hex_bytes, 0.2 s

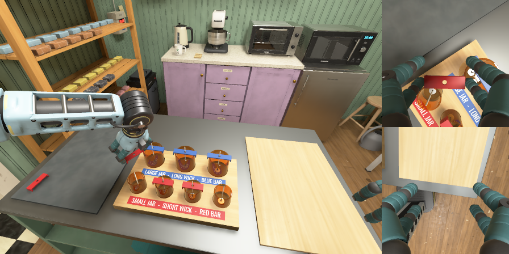R 370 314 160, 0 98 20, 100 0 0, 76, tips 19 -46 131, 19 46 131, -19 46 131, -19 -47 131. L -195 414 401, -32 90 30, 69 0 73, 56, tips 19 36 131, 19 -36 131, -19 -40 132, -19 38 131. Base. Camera 547, 0 62 78, 100 0 0

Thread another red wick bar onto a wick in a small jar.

80080080080080080050680080080080080080080080080080080080065490770374280899C7E480080080080080080080080E7F8800800800800800800
